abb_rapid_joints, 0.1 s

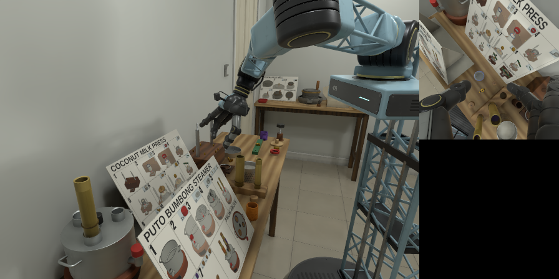R joints -48 82 -73 137 121 85 -32, 584 -40 276, 41 20 -89, 47 -88 2, 76, tips 0 -51 175, 30 123 159, 0 49 178, -30 124 158. Torso joints 767. Base. Camera 581 897 605, 4 -94 -34, -100 -4 -1
MoveAbsJ [-48.1,81.6,-73.0,137.4,121.1,85.0,-32.3], vmax, fine, tool0;
g_MoveTo 75.9;
Set_thumb [0.0,-50.5,175.4];
Set_index [30.3,123.0,158.6];
Set_middle [0.0,48.7,177.6];
Set_ring [-30.3,123.7,158.0];
Set_torso [767.2];
Set_base [0.0,0.0,0.0];

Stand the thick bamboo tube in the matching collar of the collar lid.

MoveAbsJ [-42.8,83.7,-72.0,140.3,121.3,89.9,-39.7], vmax, fine, tool0;
g_MoveTo 76.6;
Set_thumb [0.0,-50.9,175.4];
Set_index [30.3,125.1,157.1];
Set_middle [0.0,48.5,177.6];
Set_ring [-30.3,124.9,157.2];
Set_torso [765.1];
